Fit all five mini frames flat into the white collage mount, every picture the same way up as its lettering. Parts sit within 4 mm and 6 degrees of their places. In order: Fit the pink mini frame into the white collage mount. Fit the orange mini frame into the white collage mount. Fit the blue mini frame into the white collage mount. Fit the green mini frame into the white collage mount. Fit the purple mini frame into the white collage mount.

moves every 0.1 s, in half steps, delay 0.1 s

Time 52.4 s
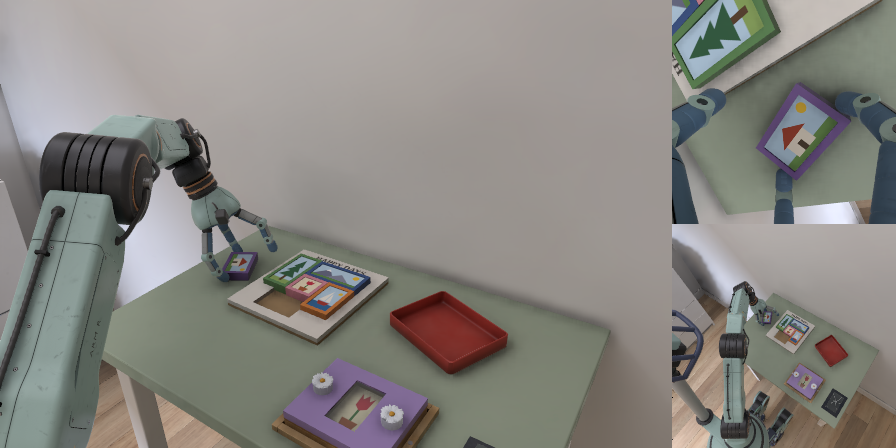C526 R447626476538592497408538507101t500436646i549528647m452528647e428551392

Ri492496500m509496500
Ri490496500m511496500
Ri488498499m511497499
Ri487499499m512499499
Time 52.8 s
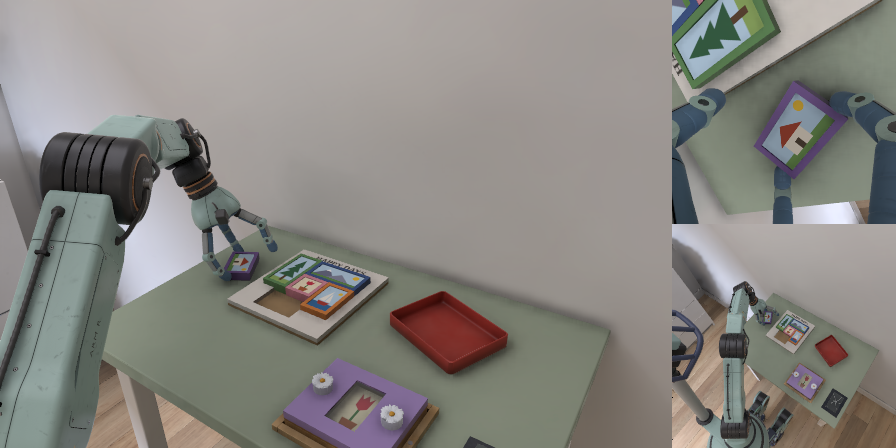C526 R447626476538592497408538507098t500436646i548525647m453525647e428551392

Ri486501499m513500499
Rm514501499
hold
hold
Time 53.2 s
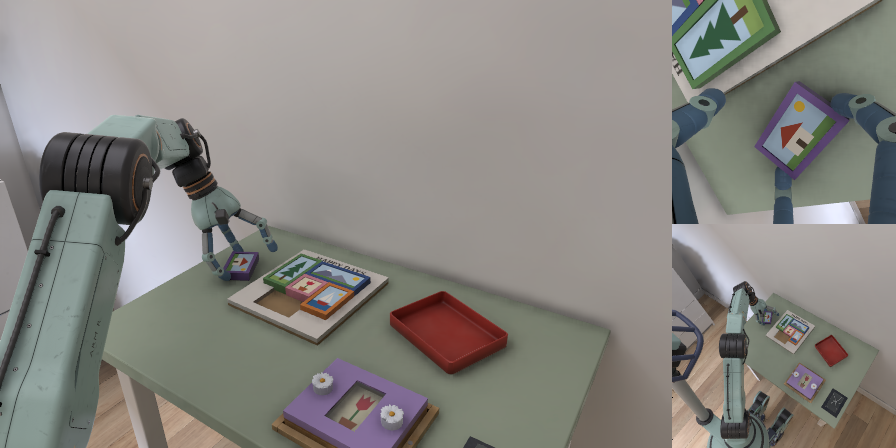C526 R447626476538592497408538507099t500436646i547527647m453526647e428551392

R502482499
R505464493500494500500
R521452471500474500500
R539452449500454500500
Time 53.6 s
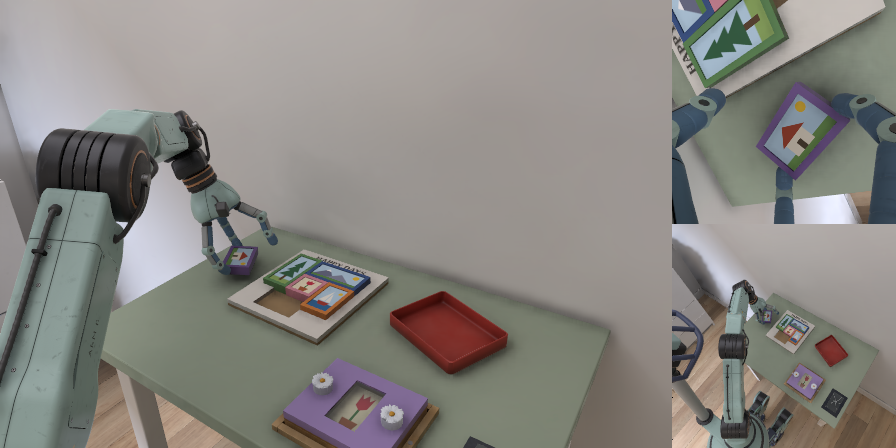C526 R448621475538592499408538503099t500436646i547527647m453527647e428550391

R551462432502438499500
R552482426502430499500
R552492424502426499500
R552498424500428500500
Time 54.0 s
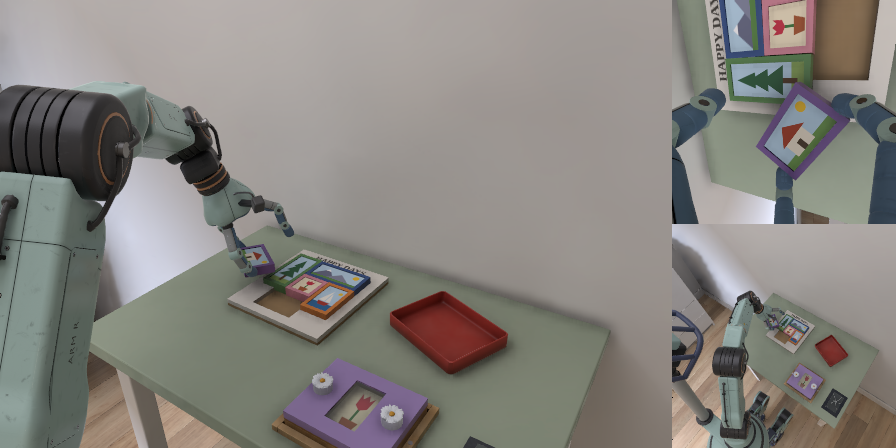C526 R459614461535592518417540461099t500436646i547527647m454527647e434534369

R548502425500434500500
R542506434500442500500
R528512455500464500500
R517516474500484500500
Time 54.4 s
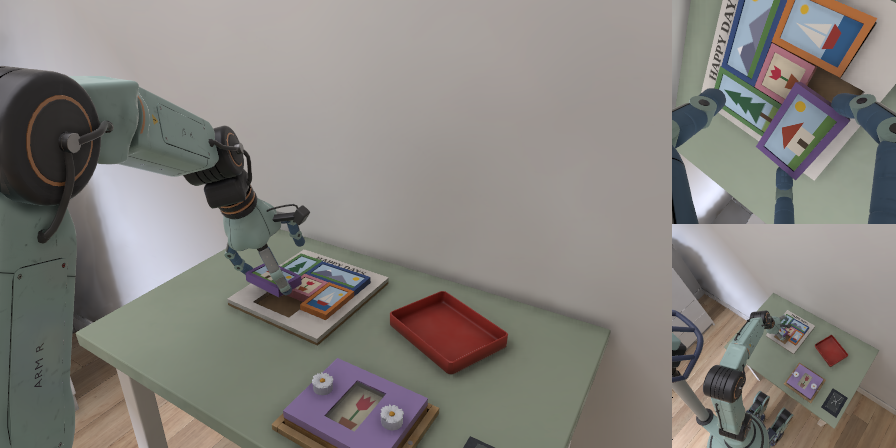C526 R468615446524591533443541429099t500436646i547527647m454527647e435525348

R509512485499494498500
R504506492499496498500
hold
hold
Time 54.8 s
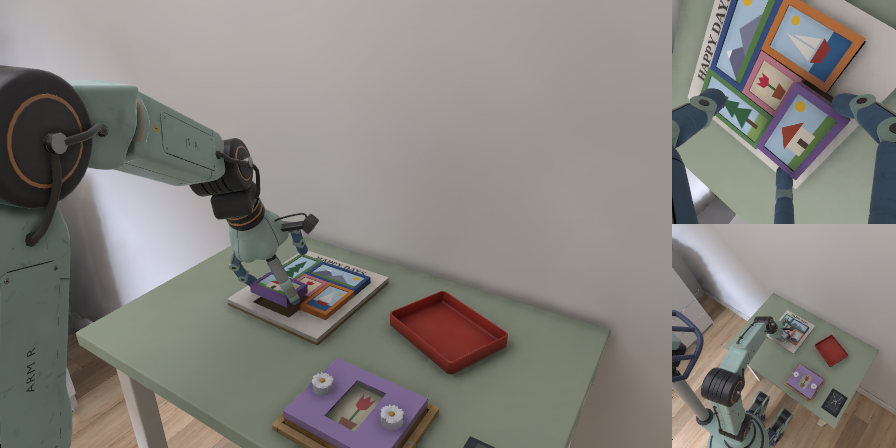C526 R470617444522591534447541425099t500436646i547527647m454527647e435524345

hold
R500502500502502499500
R502508499505504496500
R499510498505502496500
R497510500
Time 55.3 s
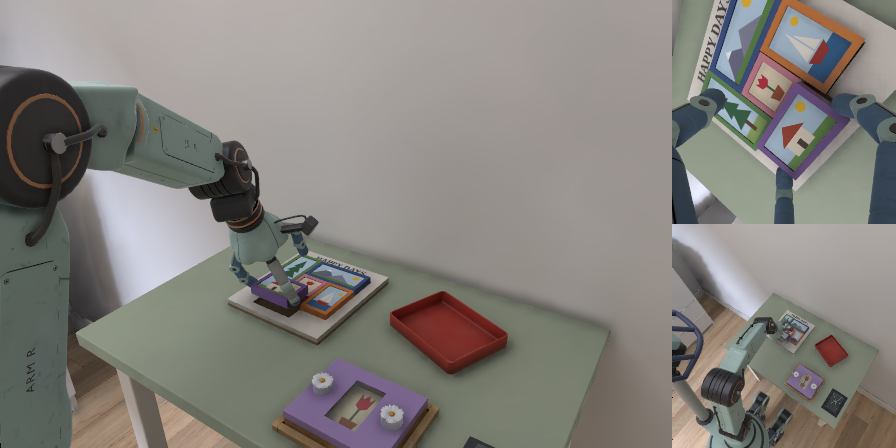C526 R470618443524591535447542427099t500436646i547527647m454527647e435524345

R500510500
R501512502
R503510500503502498500
R500508497508502494500
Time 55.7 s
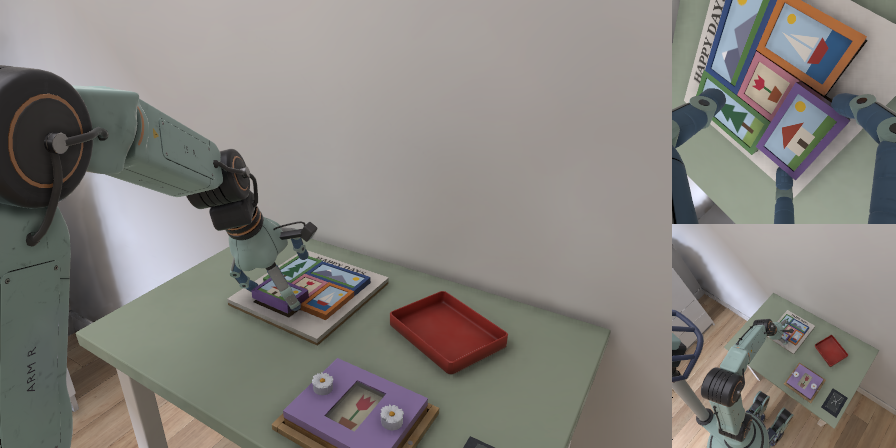C526 R470620444525590536447544427099t500436646i547527647m454527647e435524346

R496506495511500491500
R496506495511500491500
R498504497508500494500
R499502498
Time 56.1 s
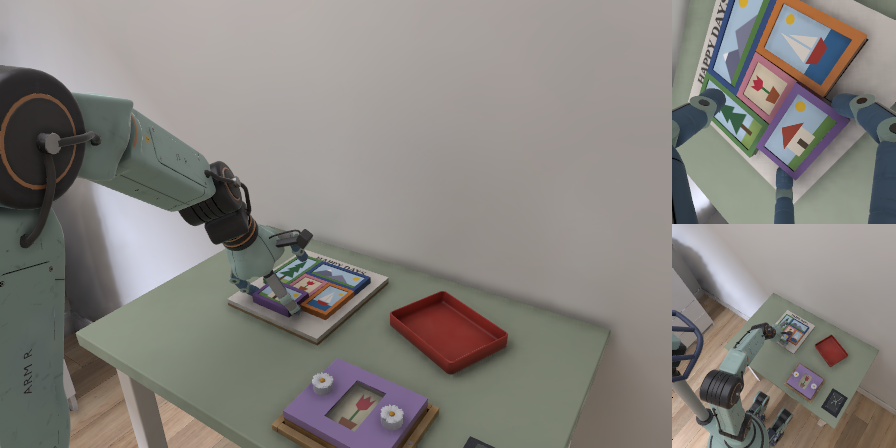C526 R470622443530586542449551431099t500436646i547527647m454527647e434524343

Ri492499500
hold
hold
R500502500i495500500m507499500
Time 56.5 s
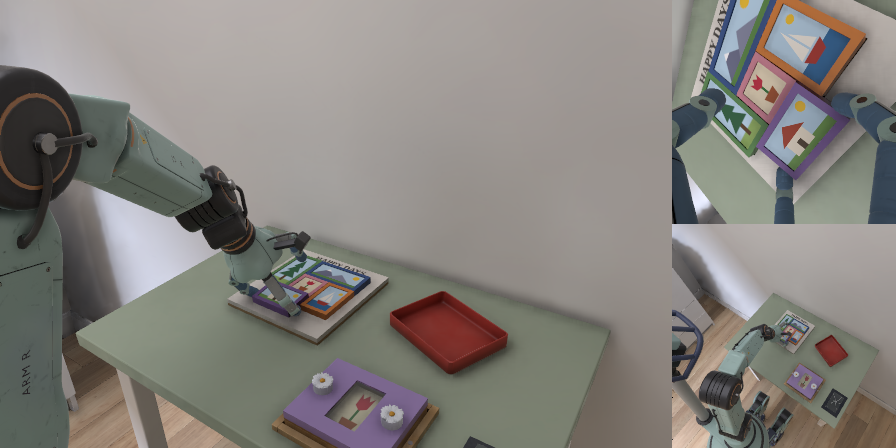C526 R470622443531585543450553432099t500436646i548527647m454528647e434524343

Ri499500500m501500500
Rt500498500i501501500m498501500
Rt500495500i503503500m496502500
R500498500t500492500i509507500m489507500
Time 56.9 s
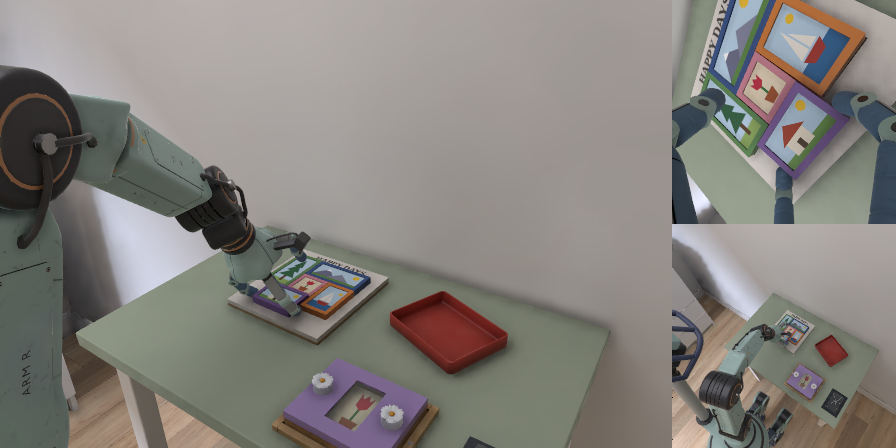C526 R470622443531585543450553432101t500435646i549527647m453527647e434524343

R500492500t500482499i522515499m476514499
R500478500t500488500i526517497m473516497
R503464500t500493501i523515494m476515494
R513436497498502501500t500497500i506504498m494504498
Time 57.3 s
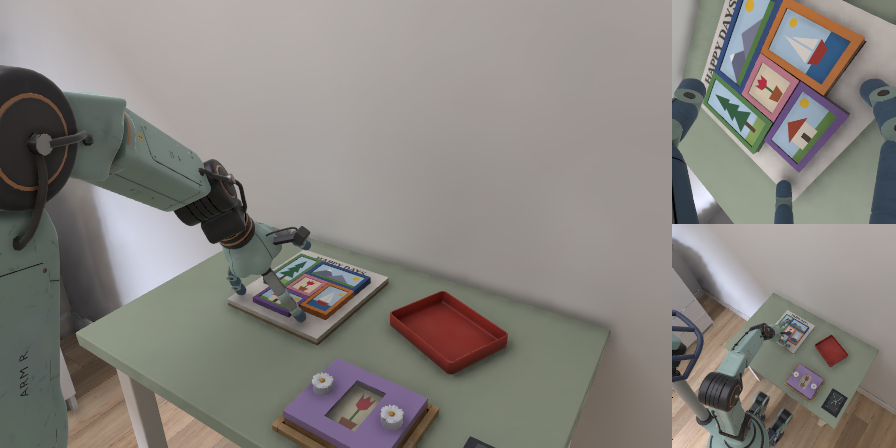C526 R470619443531585543450553432142t500419646i573542646m428542646e434523342

R531414494495506504500t500498500i496498502m504498502
R557424488494508505500t500499500i493496503m507495503
R574450485494510505500t500501500m504497502
R566474487495506504500
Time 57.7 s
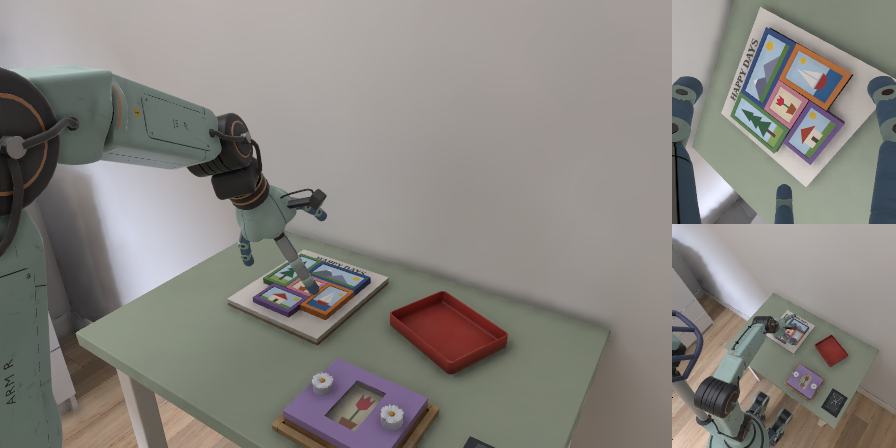C526 R479603441530587539445549432142t500417647i572542646m428542646e432523338

R544490491
R522500496500502500500
R510500500
R503500500
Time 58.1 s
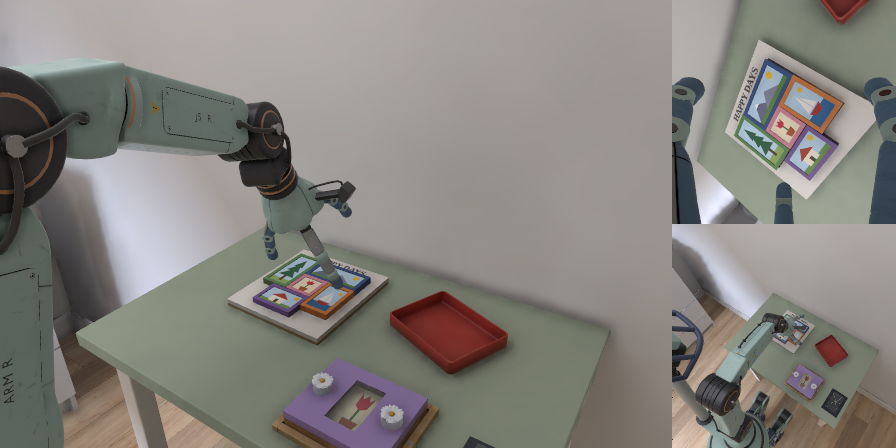C526 R487601439530588537443547433142t500418646i571541647m429541646e433523340

hold
hold
hold
hold
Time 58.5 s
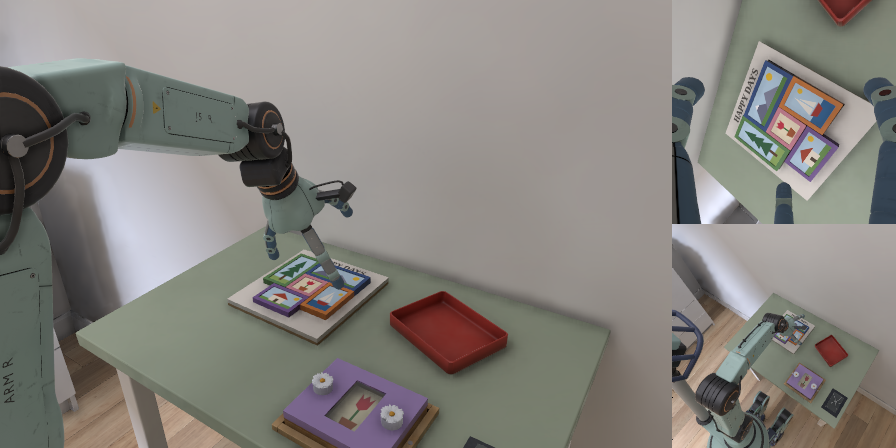C526 R487601439530588537443547433142t500418646i571541647m429541646e433523340

hold
hold
hold
hold
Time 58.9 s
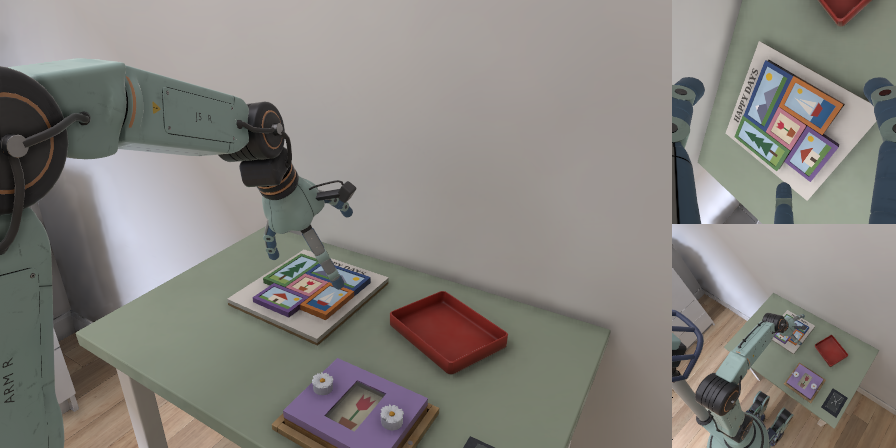C526 R487601439530588537443547433142t500418646i571541647m429541646e433523340

done
